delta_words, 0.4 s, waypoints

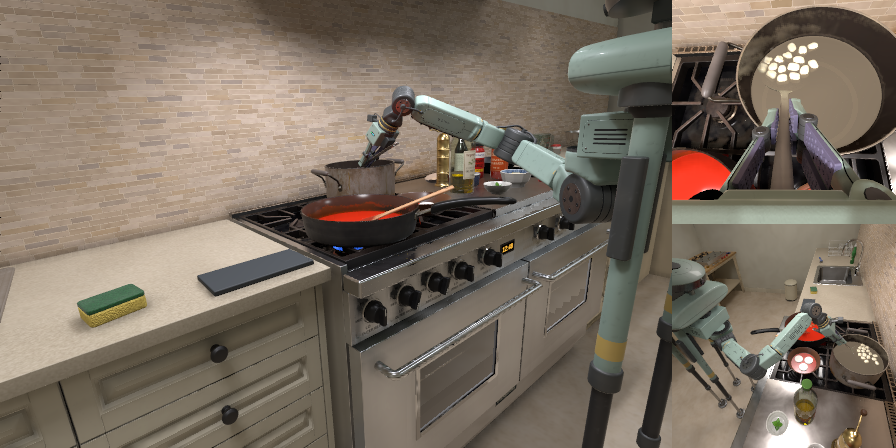R 90 147 1268, -45 75 48, 78 8 61, 13. Base. Camera 1224, -2 27 96, 100 6 0

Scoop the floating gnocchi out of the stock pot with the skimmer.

R right 3 down 14 away 15 tipaway 10 cw 2 tipleft 2 close 13
